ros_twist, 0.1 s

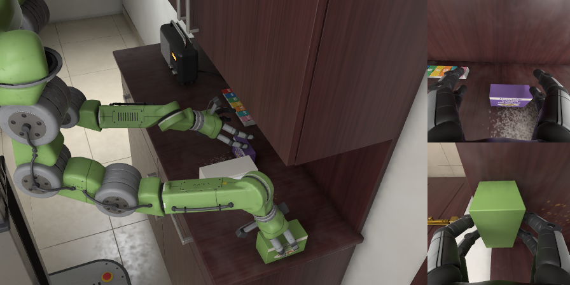R 598 -366 937, 42 1 -91, -2 100 0, 61, tips 18 -40 147, 18 37 147, -18 37 147, -18 -38 147. L 638 20 1005, 90 1 -43, 1 -100 0, 122, tips 18 69 147, 18 -69 147, -18 -69 147, -18 69 146. Camera 132 -980 1942, 29 69 -67, 93 -37 3

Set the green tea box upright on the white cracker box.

right_twist: {linear: {x: 0.000, y: 0.000, z: 0.000}, angular: {x: 0.00, y: 0.00, z: 0.00}}
right_gripper: {position: 0.042}
right_thumb: {thumb_x: 0.000, thumb_y: 0.017, thumb_z: 0.000}
right_index: {index_x: 0.000, index_y: -0.012, index_z: 0.000}
right_middle: {middle_x: 0.000, middle_y: -0.012, middle_z: 0.000}
right_ring: {ring_x: 0.000, ring_y: -0.031, ring_z: 0.000}
left_twist: {linear: {x: 0.000, y: 0.000, z: 0.000}, angular: {x: 0.00, y: 0.00, z: 0.00}}
left_gripper: {position: 0.122}
left_thumb: {thumb_x: 0.000, thumb_y: 0.000, thumb_z: 0.000}
left_index: {index_x: 0.000, index_y: 0.000, index_z: 0.000}
left_middle: {middle_x: 0.000, middle_y: 0.000, middle_z: 0.000}
left_ring: {ring_x: 0.000, ring_y: 0.000, ring_z: 0.000}
